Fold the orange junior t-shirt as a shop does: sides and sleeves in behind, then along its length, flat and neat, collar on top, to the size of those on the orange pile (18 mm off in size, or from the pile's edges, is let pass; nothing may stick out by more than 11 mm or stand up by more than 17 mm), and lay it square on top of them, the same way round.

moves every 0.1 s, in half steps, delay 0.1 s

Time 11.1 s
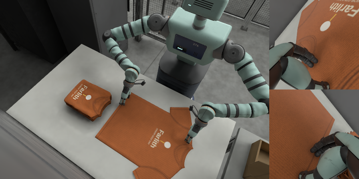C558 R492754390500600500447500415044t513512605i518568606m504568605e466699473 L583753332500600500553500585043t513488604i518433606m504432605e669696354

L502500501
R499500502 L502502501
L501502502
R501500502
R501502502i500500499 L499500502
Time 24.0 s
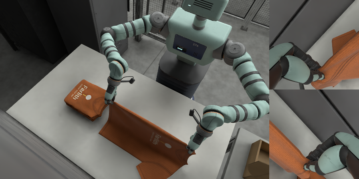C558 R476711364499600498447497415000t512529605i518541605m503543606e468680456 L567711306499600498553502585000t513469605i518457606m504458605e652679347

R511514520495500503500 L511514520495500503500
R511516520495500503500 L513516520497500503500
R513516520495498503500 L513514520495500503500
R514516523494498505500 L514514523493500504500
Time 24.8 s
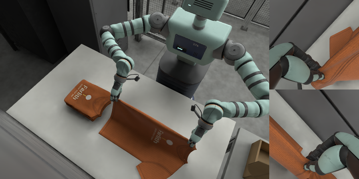C558 R481718372493599489448487415000t512530605i518541605m503544606e465684465 L572718314494599489552513584000t513469605i518457606m504458605e661682349

R515518525490500505500 L515516525492500506500
R515518525490500505500 L515516525492500506500
R514516525492500506500 L514518525490500505500
R514518525492500506500 L514518525490500505500
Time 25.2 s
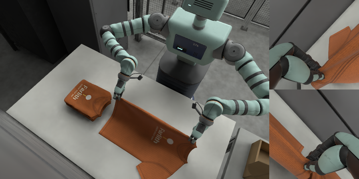C558 R484723376489598482449479417000t512530605i518541605m503544606e464687470 L575722319489598483551521583000t513469605i518457606m504458605e667685351

R514518523490500505500 L516518524493500504500
R514518523491500503500 L516518524493500504500
R514518523493500504500 L514518523492500506500
R514516523492500506500 L513516520492500506500
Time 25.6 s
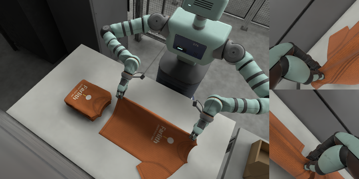C558 R487727381485596476450472418000t512530605i518541605m503544606e464691475 L578727323485596476551528582000t513469605i518457606m504458605e672688354

R513516520492500506500 L513516520493500504500
R511516520492500506500e501512511 L513516520493500504500
R511516520493500504500 L511516518491500503500
R511514518493500504500 L511514518493500504500e508510507
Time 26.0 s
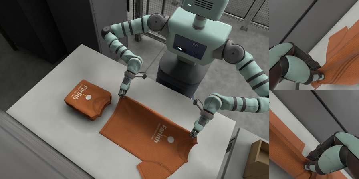C558 R489732386481593469451464421000t512530605i518542605m503544606e464696479 L581732328481593470549536579000t513469605i518457606m504458605e676692356

R509512517494500505500 L509512517493500504500
R510510515494500505500 L510510515493500504500
R509508513495500503500 L509510513495500503500
R505504510 L505504510
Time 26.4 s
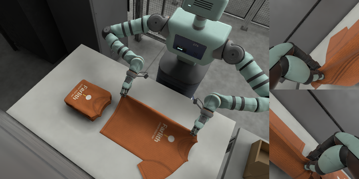C558 R491735389478591465452459422000t512530605i518542605m503544606e465699481 L583735331478591465548541577000t513469605i518457606m504458605e678695358

R503500505498500501500
hold
R499496502500500500500 L500498500
R499496502
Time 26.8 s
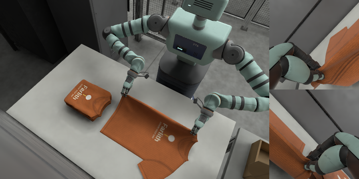C558 R492736389477590464453457423000t512530605i518542605m503544606e465700481 L583735332478591464548542577000t513469605i518457606m504458605e678695358

hold
hold
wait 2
R503504505 L503502505499500502500
R506510508498500501500 L505508510498500501500
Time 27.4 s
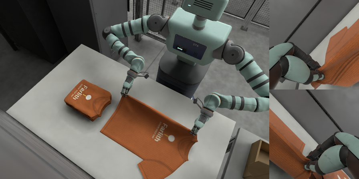C558 R492736389478591464452458423000t512530605i518542605m503544606e465699481 L583736331478591464548542577000t513469605i518457606m504458605e678695358

R507512511 L507512512498500501500
R507512512498500501500 L507512512497500503500
R509512513 L507512512
R509514513498500501500 L508512515498500501500
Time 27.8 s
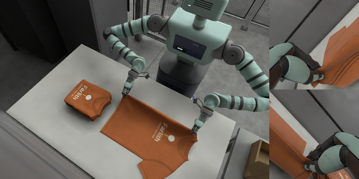C558 R493739391477590463453456424000t512530605i518542605m503544606e466702483 L584739334477590463547544576000t513469605i518457606m504458605e679697359

R510514515 L510512515
R509512517498500501500 L510512515498500501500
R511512518 L511512518
R513510520498500501500 L513512520498500501500
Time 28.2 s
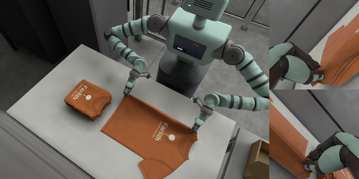C558 R495742394476589461453454424000t512530605i518542605m503544606e467705485 L586742337476589461547546576000t513469605i518457606m504458605e681700361

R512510522498500501500 L513510520497500503500
R512510522498500501500e503506509 L512508522
R514508523498500501500 L514508523498500501500
R512508522498500501500 L514508523
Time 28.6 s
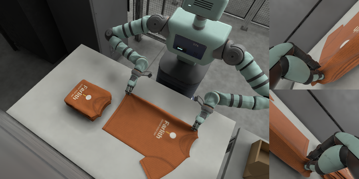C558 R498745399475588460454453425000t512530605i518542605m503544606e468708488 L589745342474588460546548575000t513469605i518457606m504458605e684702364

R514508523498500501500 L514508523498500501500e508504507
R515506521 L512508522
R513508520 L512508522
R511508520498500501500 L513508520498500499500
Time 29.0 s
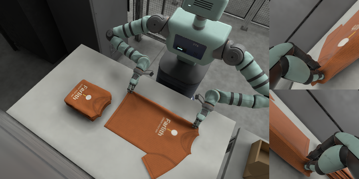C558 R501748404475587459454451426000t512530605i518542605m503544606e469711491 L592747346474587459546549574000t513469605i518457606m504458605e686704366

R511508520 L513508519498500501500
R511508520 L511506518
R511506518 L511506518
R509506517 L509506517
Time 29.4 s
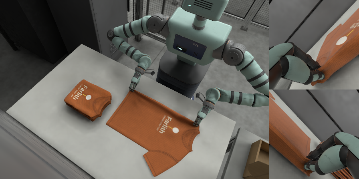C558 R503750407474587458454451426000t512530605i518542605m503544606e470713494 L594749349473587458546550574000t513469605i518457606m504458605e688705368

R508506515499500502500 L508506515
R507504512 L507504512
R506502508 L506502508498500499500
hold
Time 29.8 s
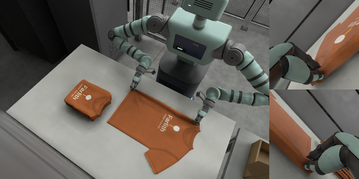C558 R505751410474587458455450426000t512530605i518542605m503544606e472714496 L596751352473587458546550574000t513469605i518457606m504458605e689706370

hold
R499496502
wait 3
Rt505538479i496476486m501487492 Lt505462478i497525486m500510493
Rt503519491i499493496m501500497 Lt502481491i499507496m500497498
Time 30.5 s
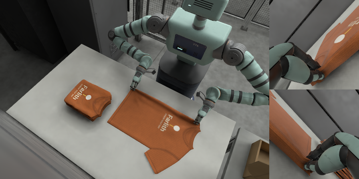C558 R505751410474587458454450426000t512530605i518542605m503544606e472715496 L596751352473586457546550573000t513469605i518457606m504458605e689707370

Rt500493499i500516501m500513499 Lt499509499i500486500m499484500
Rt500480500i500522501m499522500 Lt499521499i500479500m499476500
Rt500476500i499525499m499520500 Lt499524500i500478499m498478500
Rt500483500i499516498 Lt500516500i500484499m499488500
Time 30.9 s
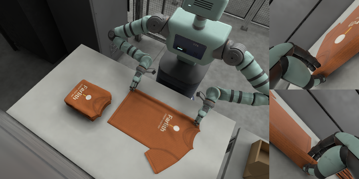C558 R505751410474587458454450426034t513516605i518562606m504564606e472714496 L596751352473586457546550573034t513484605i518439606m504436605e689707370

Rt500494500i499506499 Lt500506500i500493499
Rt500497500m500501500 Li500498500
Rt500497500 Lt500503500
L499498502t500504500
Rt500496500 Li500501500
Re508510509 Lt500504500
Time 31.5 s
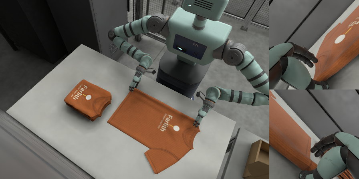C558 R505751410474587458454450426043t513512604i517568605m503568606e472714496 L596751352473586457546550573043t512487604i518432605m503432605e689707370

R502498501e515522519 Lt500504500
R503498503t500496500e524534530 L501496502t500504500
R505498504498500499500e540550541 L500496506e511520520
R505496504e557566552 L500496506t500504501e521550550
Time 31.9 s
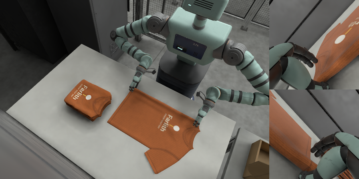C558 R505751410474587458454450426044t512511604i517568605m503568606e477722502 L596751353473587458546550573045t512490604i518433605m503432605e690708372

R507496504t500496501e582580560 L500496508499502502500e524572574
R507496506e615592563 L502496509t501502501e519588597
R500496508e631586558 L507496506e508596615
R498496508t500499500e622566540 L507496504e493594623
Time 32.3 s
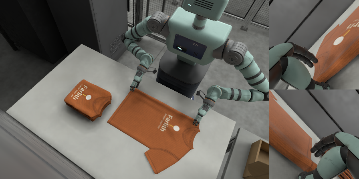C558 R506750411475587458454451426046t513509605i517568605m503568606e493735512 L596750354473587458546550573046t513491605i518433605m503432605e694720385

R498496506e612550523 L505496504498498499500e474588624
R499496504t500501500e615542513 L504494501t500499499e455580624
R498496506t500502500e596530506 L504496501t500498499e455558602
R498496506499502502500e549514502 L504496501498498501500e476526551
